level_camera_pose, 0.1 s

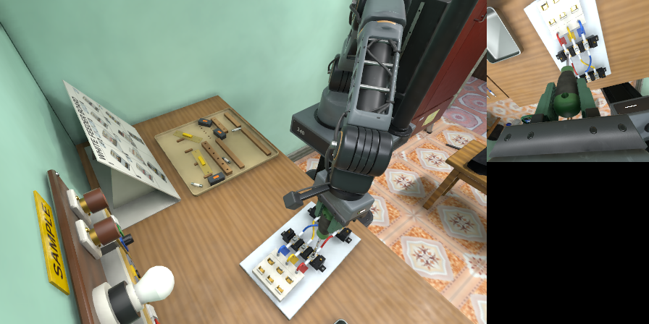R 179 476 303, -2 100 0, -45 -1 89, 31. Base. Camera 1484, 0 72 70, 100 0 0
R545619326498600500455499589031 B500500500

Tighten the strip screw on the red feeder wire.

R545619325499600500504500600022
